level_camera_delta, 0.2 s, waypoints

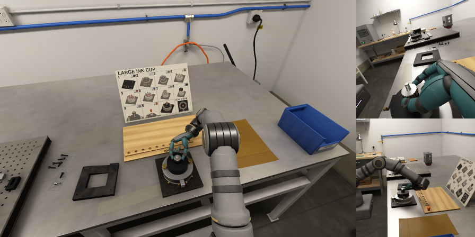R -2 557 412, -7 48 -87, -100 0 8, 16, tips 13 19 104, 13 59 105, 5 37 61. Base. Camera 660, 0 65 76, 100 0 0

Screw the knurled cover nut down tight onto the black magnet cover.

R499500500491496501499t500497500i500503500m500500501 B500500500
